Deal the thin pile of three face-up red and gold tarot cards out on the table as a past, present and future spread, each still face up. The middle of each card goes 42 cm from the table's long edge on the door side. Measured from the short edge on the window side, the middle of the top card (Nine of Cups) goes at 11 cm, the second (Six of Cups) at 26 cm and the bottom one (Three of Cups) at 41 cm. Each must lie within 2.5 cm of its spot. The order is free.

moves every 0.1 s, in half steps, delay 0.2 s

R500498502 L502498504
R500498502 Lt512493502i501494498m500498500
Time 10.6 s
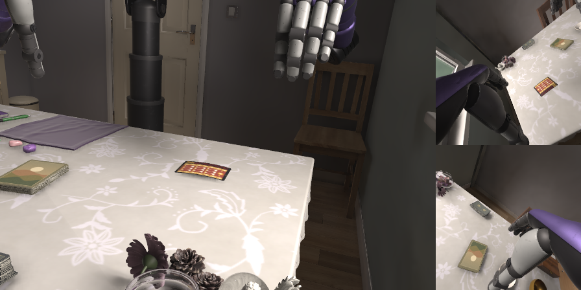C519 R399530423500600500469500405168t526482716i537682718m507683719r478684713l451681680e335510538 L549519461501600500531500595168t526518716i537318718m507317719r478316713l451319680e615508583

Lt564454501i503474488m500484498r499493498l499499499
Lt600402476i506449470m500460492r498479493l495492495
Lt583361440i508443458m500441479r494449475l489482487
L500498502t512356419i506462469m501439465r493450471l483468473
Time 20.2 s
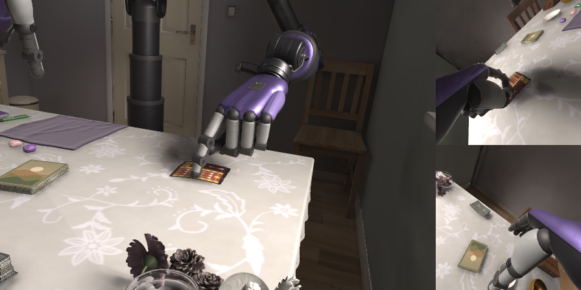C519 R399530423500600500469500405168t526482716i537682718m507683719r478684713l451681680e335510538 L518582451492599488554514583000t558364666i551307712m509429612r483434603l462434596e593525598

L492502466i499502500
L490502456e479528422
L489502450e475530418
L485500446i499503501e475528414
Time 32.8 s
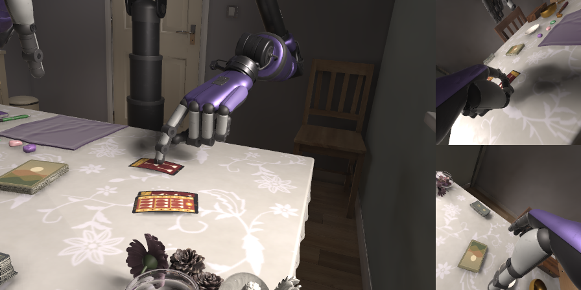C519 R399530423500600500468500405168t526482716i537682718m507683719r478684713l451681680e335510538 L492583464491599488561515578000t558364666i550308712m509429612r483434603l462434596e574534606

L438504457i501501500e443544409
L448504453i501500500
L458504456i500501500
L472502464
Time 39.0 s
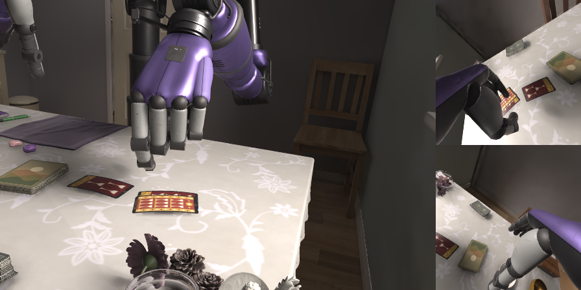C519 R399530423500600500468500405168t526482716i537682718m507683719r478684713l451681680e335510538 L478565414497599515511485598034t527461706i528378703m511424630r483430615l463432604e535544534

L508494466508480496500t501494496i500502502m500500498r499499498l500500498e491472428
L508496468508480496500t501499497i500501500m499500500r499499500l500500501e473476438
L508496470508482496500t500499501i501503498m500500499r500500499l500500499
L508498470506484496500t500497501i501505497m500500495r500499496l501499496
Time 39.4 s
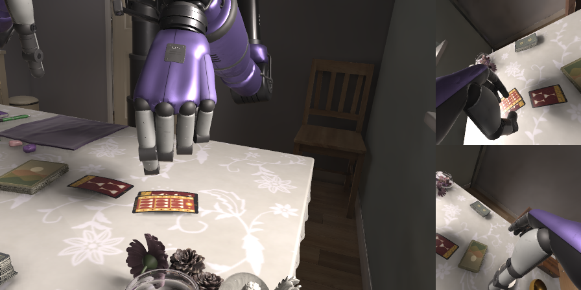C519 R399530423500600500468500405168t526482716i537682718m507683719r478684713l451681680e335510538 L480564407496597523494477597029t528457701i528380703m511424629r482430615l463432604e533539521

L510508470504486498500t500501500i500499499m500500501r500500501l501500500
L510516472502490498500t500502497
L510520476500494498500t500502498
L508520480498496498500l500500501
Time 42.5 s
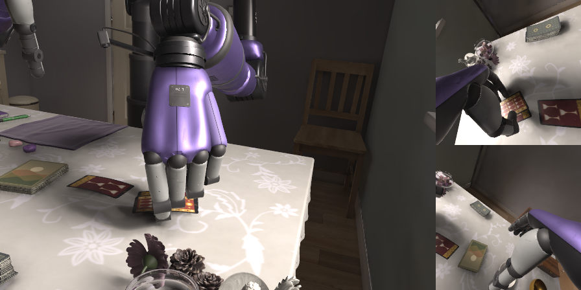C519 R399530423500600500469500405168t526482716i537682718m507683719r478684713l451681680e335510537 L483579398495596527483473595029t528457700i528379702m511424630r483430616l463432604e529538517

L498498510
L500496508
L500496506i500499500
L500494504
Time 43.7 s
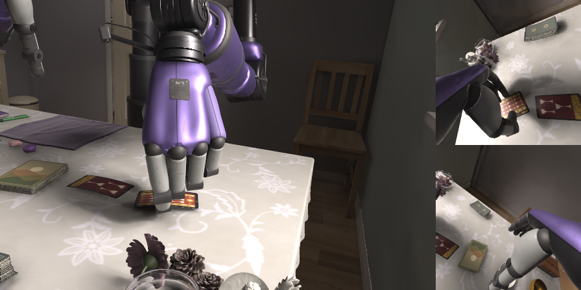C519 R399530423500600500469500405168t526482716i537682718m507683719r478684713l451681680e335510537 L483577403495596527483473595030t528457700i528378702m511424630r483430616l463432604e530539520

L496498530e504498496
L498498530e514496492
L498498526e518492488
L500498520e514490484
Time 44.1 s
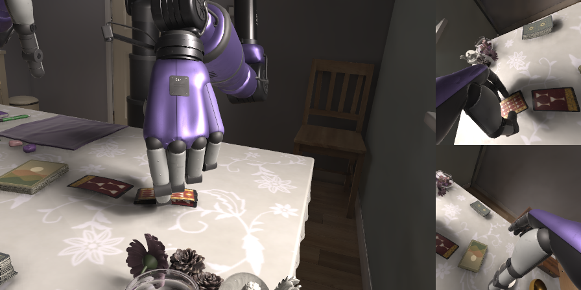C519 R399530423500600500469500405168t526482716i537682718m507683719r478684713l451681680e335510537 L482577408495596526483473595030t528457700i528378702m511424630r483430616l463432604e533541524

L500498512e504492482
Le494494480
L500500502
hold
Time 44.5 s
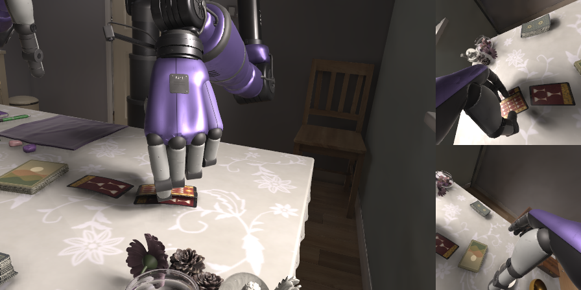C519 R399530423500600500469500405168t526482716i537682718m507683719r478684713l451681680e335510537 L482577411495596527483473595030t528457700i528378702m511424630r483430616l463432604e536540525

L500498504
L500498512
L500498524
L500500534
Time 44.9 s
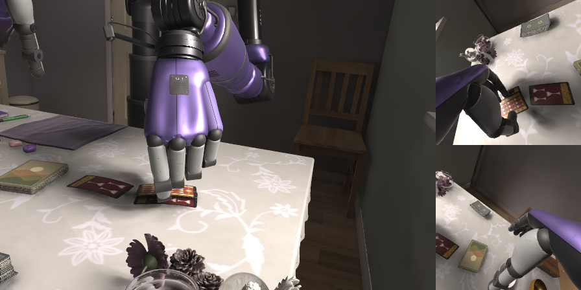C519 R399530423500600500469500405168t526482716i537682718m507683719r478684713l451681680e335510537 L482577412495596527483472595030t528457700i528378702m511424630r483430616l463432604e536540525

L500500540
L498500542
L498500542
L500500536
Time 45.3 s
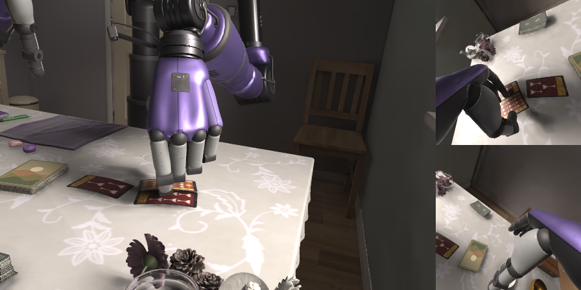C519 R399530423500600500469500405168t526482716i537682718m507683719r478684713l451681680e335510537 L482577420495596526483473595030t528457700i528378702m511424630r483430616l463432604e538543532

L500502528
hold
L500502502
L502500492
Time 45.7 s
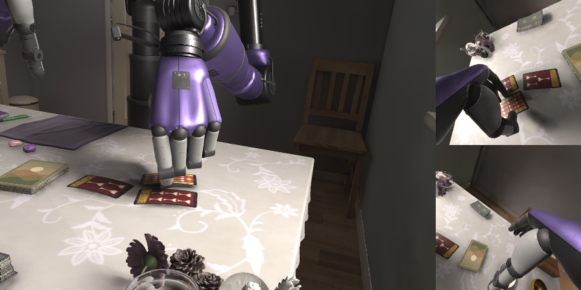C519 R399530423500600500469500405168t526482716i537682718m507683719r478684713l451681680e335510537 L481577425495596526483473595030t528457700i528378702m511424630r483430616l463432604e539544536

L502496488
L502488490
L502480494
L502474496496502500500
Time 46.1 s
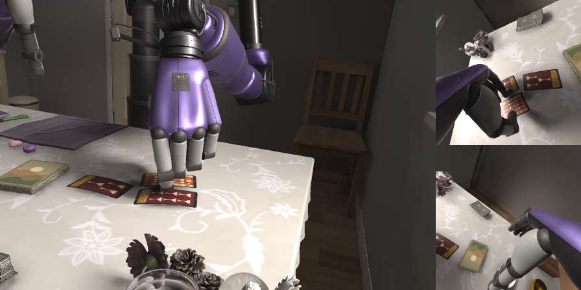C519 R399530423500600500469500405168t526482716i537682718m507683719r478684713l451681680e335510538 L482576423495596528483472595030t528457700i528378702m511424630r483430616l463432604e538543533

L502472498492504500500
L504478502488508498500
L504488506484514498500
L506492508480518500500
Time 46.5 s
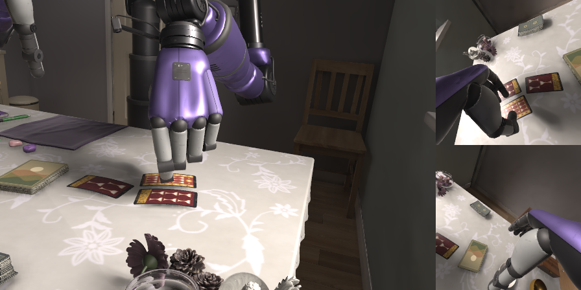C519 R399530423500600500469500405168t526482716i537682718m507683719r478684713l451681680e335510537 L482572422497597523486477596030t528457700i528378702m511424630r483430616l463432604e540543533

L508492510478520500500
L508492510478518500500
L506494508480516502500
L504496506486510502500
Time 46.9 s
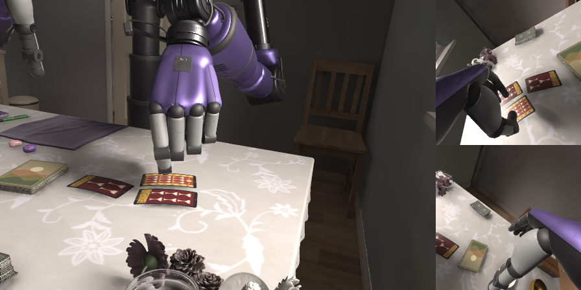C519 R399530423500600500469500405168t526482716i537682718m507683719r478684713l451681680e335510537 L484570422501600507500493600030t528457700i528378702m511424630r483430616l463432604e551543542

L504498504492506502500
hold
hold
hold
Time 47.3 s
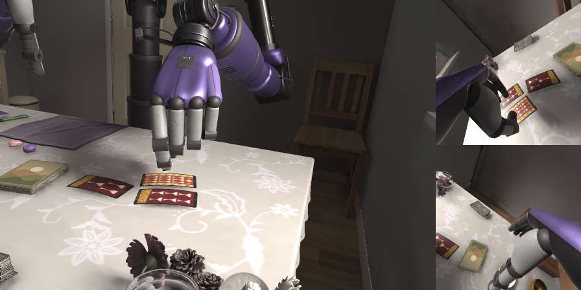C519 R399530423500600500469500405168t526482716i537682718m507683719r478684713l451681680e335510537 L484570422500600500506500600030t528457700i528378702m511424630r483430616l463432604e556543547

Lt501500500i500499500
Lt524489503i500488506m500501508r500500502
Lt566459495i497440505m497484553r499500529l501501510
Lt583426473i508402488m495410588r493453584l494486552
Lt560405446i517398463m496332550r485363579l478427576
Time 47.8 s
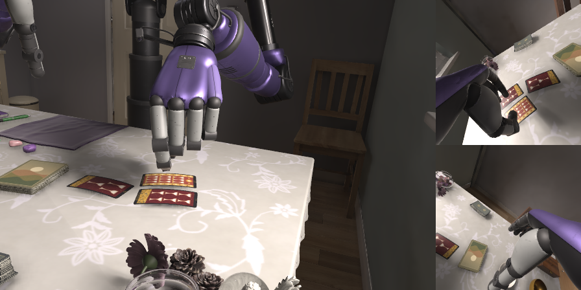C519 R399530423500600500469500405168t526482716i537682718m507683719r478684713l451681680e335510537 L484570422500600500506500600027t560443704i526355710m510424650r483432625l463432607e556543548

Lt507404434i516438465m501340492r489332521l461370538
L502496502t479435453i511475480r495377467l474376487
Lt484474482i505494494m501477482r502466481l491443477
Lt493498502i504506506m500505503r501498499l500485487
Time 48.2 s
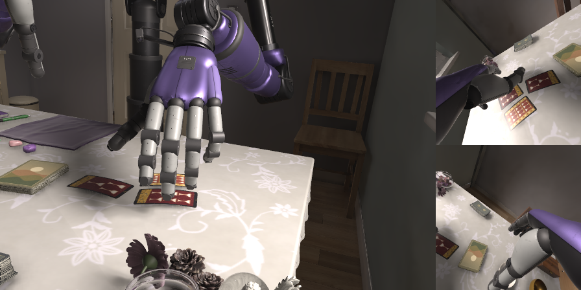C519 R399530423500600500469500405168t526482716i537682718m507683719r478684713l451681680e335510537 L484570422500600500506500600052t610326632i544252673m508243691r470262685l428306668e556543548

Lt495516520i504521520m500585535r502542526l501511508
Lt480526529i504542533m501667499r508633514l513574525
Lt464534527i502545530m502663425r512667444l529633487
Lt464525515i501531517m502589399r509613400l529616432
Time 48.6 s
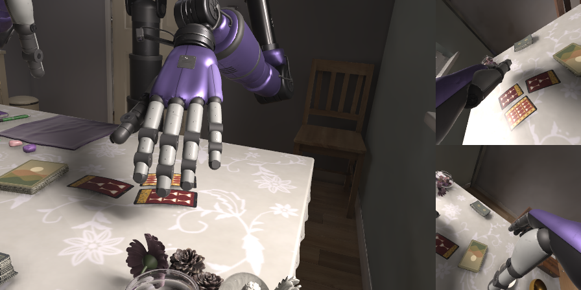C519 R399530423500600500469500405168t526482716i537682718m507683719r478684713l451681680e335510537 L484570422500600500506500600021t599331645i549266687m508301718r472288701l429303664e555543547

Lt475511504i500515507r504534419l528551422
Lt490504499m500501483l506506455
Lt499504502m500499490r500500493l499499485
L502500504t501504501m500498492r500498493l500499494
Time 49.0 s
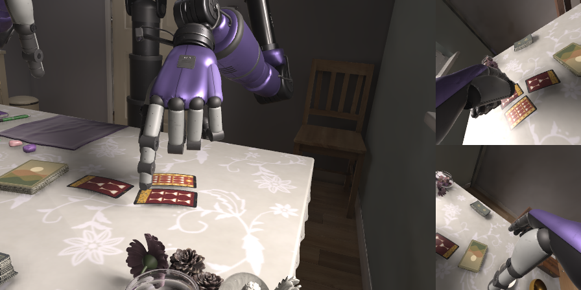C519 R399530423500600500469500405168t526482716i537682718m507683719r478684713l451681680e335510537 L484570422500600500506500600000t558360666i551307712m510431621r483436611l462436606e555543547

L504500512498500500500t501503500l501499497
L506502524496500500500
L512508546494502500500t499500499
L517516568492502500500t499500500e533498564
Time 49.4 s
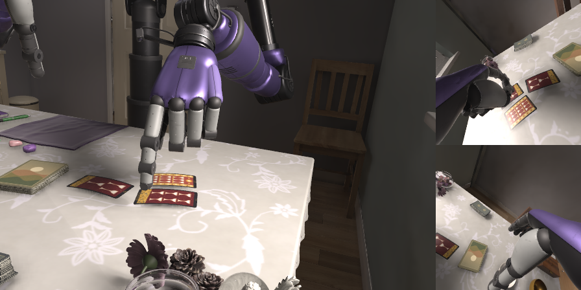C519 R399530423500600500469500405168t526482716i537682718m507683719r478684713l451681680e335510537 L484570424500600499506501600000t558363665i550308712m510429612r483434603l462434595e557544550

L523522586490502502500
L525524594488502502500e561484595
L523524590490502500500e561478583
L521522580492504500500
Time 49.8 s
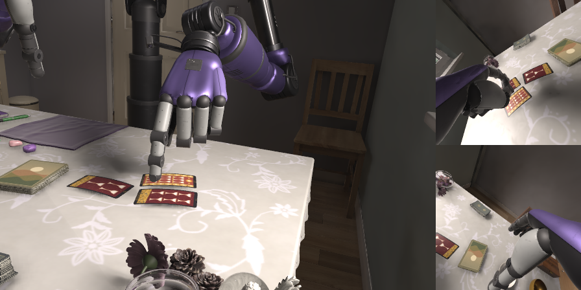C519 R399530423500600500469500405168t526482716i537682718m507683719r478684713l451681680e335509537 L488573438499600492507508599000t557363665i550308712m510429612r483434603l462434595e569541572

L515516558
L510512538500502500500
L504506518
hold
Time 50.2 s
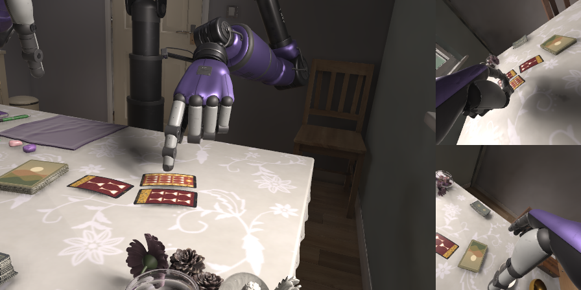C519 R399530424500600500469500405168t526482716i537682718m507683719r478684713l451681680e335510537 L492576452498599485509515598000t557363665i550308712m510429612r483434603l462434595e577536589

hold
hold
hold
hold
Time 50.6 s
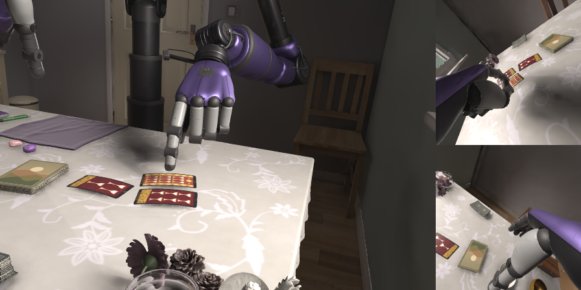C519 R399530424500600500469500405168t526482716i537682718m507683719r478684713l451681680e335510538 L492577453499599486509514599000t557363665i550308712m510429612r483434603l462434595e577536589

L502500502
L502502502
hold
hold
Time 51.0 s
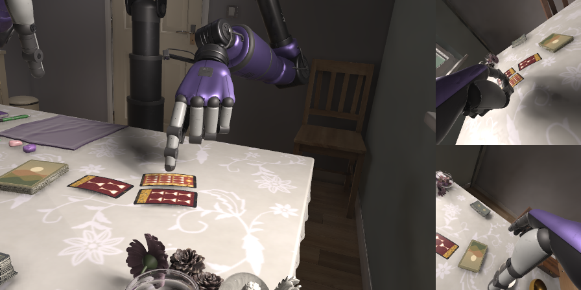C519 R399530423500600500469500405168t526482716i537682718m507683719r478684713l451681680e335510538 L492577453499599486509514599000t557363665i550308712m510429612r483434603l462434595e577536588

hold
L500512500
L500524498
L500528500
L500520502
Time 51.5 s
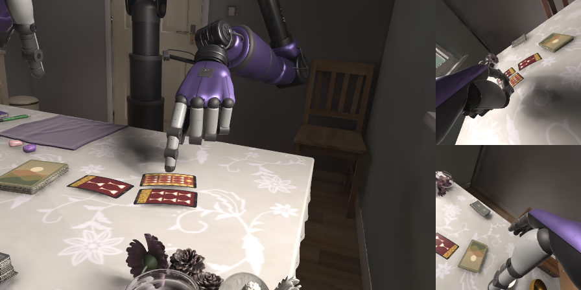C519 R399530423500600500469500405168t526482716i537682718m507683719r478684713l451681680e335510538 L492580453499599487509513599000t557363665i550308712m510429612r483434603l462434595e577536589

L508510504
L518506506
L534504504500502500500
L550502507502504500500
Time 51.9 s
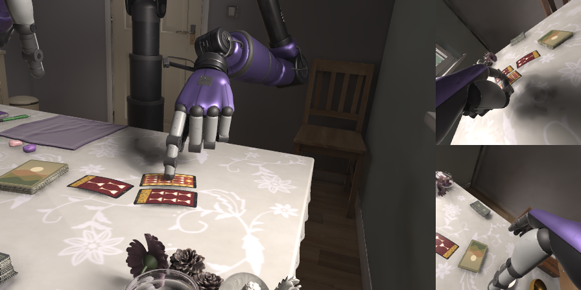C519 R399530424500600500469500405168t526482716i537682718m507683719r478684713l451681680e335510538 L493583453499599486510514598000t557363665i551306712m510429612r483434603l462434595e578535591

L568502509502504500500i499503501e562466485
L580502509502504500500
L588502509502506500500
L590502509502506498500i499503501
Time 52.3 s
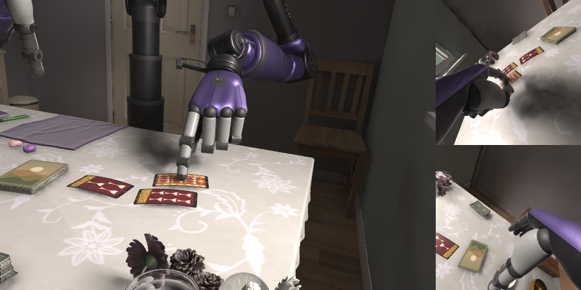C519 R399530423500600500469500405168t526482716i537682718m507683719r478684713l451681680e335510538 L504583454498599485513515598000t557363665i551307712m510429612r483434603l462434595e592526594

L592504503502506498500
L590504497502508498500
L588504487502508498500i499502501
L586502477502510496500e571432441
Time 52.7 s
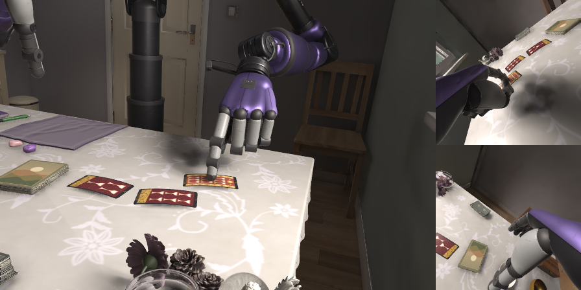C519 R399530423500600500469500405168t526482716i537682718m507683719r478684713l451681680e335510537 L522583454496599485519515597000t557363665i551308712m510429612r483434603l462434595e610510597

L576502461502512496500e571430415
L563502445502514496500i498503501e563432395
L545502430502516496500e551440375
L531502422502516496500e539444360
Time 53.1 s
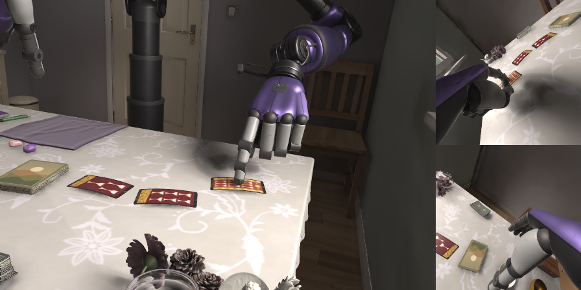C519 R399530424500600500469500405168t526482716i537682718m507683719r478684713l451681680e335510538 L539583446494599486531516594000t557363665i551308712m510429612r483434603l462434595e626492587

L517502418504514498500e525454354
L505500418504514498500
L499502424502512496500e497476372
L499502430500510496500i500501501e481508402
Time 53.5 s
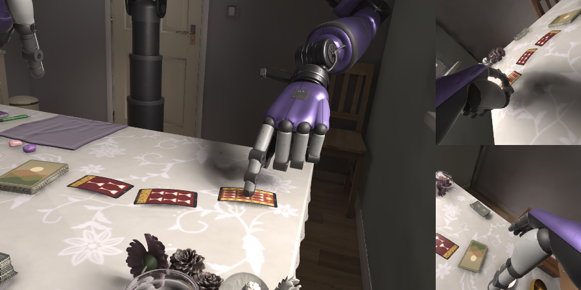C519 R399530424500600500468500405168t526482716i537682718m507683719r478684713l451681680e335510538 L542583430492599487542515589000t557363665i550308712m510429612r483434603l462434595e634478562

L497502440500510498500e475522420
L495502448500508498500
L498502460500504498500
L500502476500502498500
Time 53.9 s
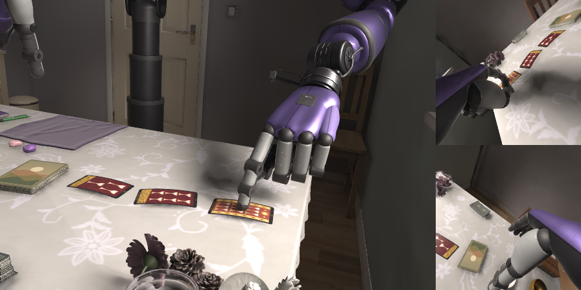C519 R399530424500600500468500405168t526482716i537682718m507683719r478684713l451681680e335510538 L540583415492599488551515585000t557363665i550307712m510429612r483434603l462434595e632475546

L504502490
hold
Li500502500
hold
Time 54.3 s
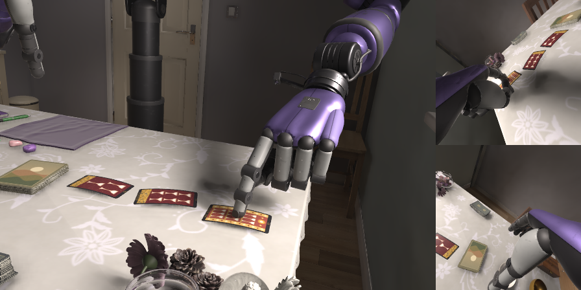C519 R399530423500600500469500405168t526482716i537682718m507683719r478684713l451681680e335510537 L539583410492599488553515583000t557363665i550308713m510429612r483434603l462434595e632474542

hold
L504496504
L504486506
L504468506502500498500
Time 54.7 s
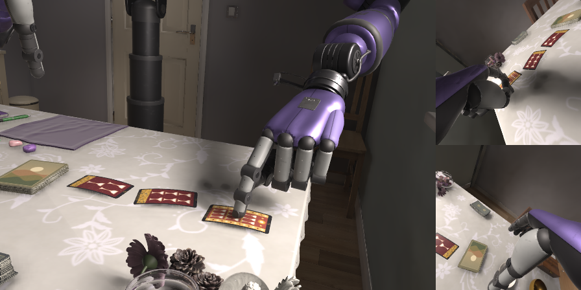C519 R399530423500600500469500405168t526482716i537682718m507683719r478684713l451681680e335510537 L539583410492599487553515583000t557363665i551308712m510429612r483434603l462434595e631475542

L502450508i500499500
L508436516
L514434528e512458492
L514440534e510474504
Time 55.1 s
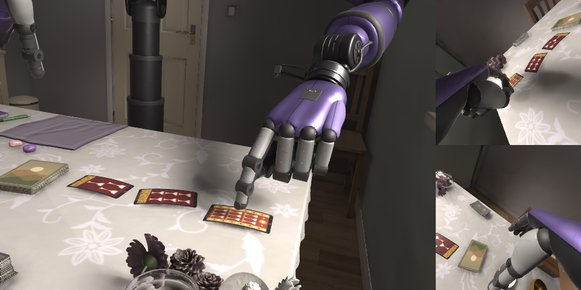C519 R399530423500600500469500405168t526482716i537682718m507683719r478684713l451681680e335510537 L539575411492599487553515583000t557363665i550309712m510429612r483434603l462434595e635467542

L512454538e502504514
L510464538e496524518
L508462538e494530518
L508450546e490542530
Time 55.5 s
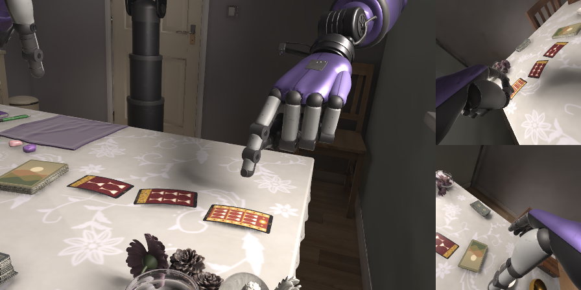C519 R399530423500600501469501405168t526482716i537682718m507683719r478684713l451681680e335509537 L543562418492599486553516584000t557363665i550308712m510429612r483434603l462434595e638465553

L511440556e492534538
L511436558
L509446552
L504462538
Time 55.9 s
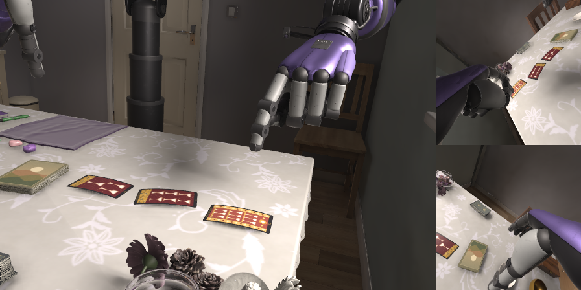C519 R399530423500600501469501405168t526482716i537682718m507683719r478684713l451681680e335509537 L546551427492599485552516584000t557363665i550308712m510429612r483434603l462434595e636474571

L502476524
L500488514
hold
L498498502
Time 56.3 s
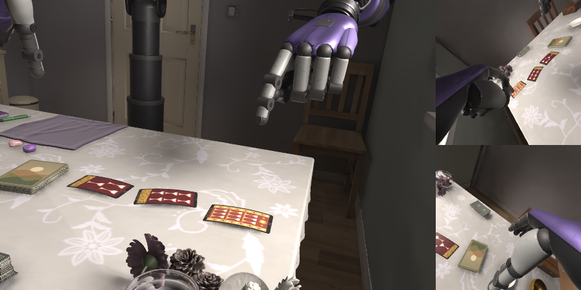C519 R399530423500600500469500405168t526482716i537682718m507683719r478684713l451681680e335509538 L548544434493599487553515584000t557363665i550308712m510429612r483434603l462434595e636474577

hold
hold
hold
L500498504
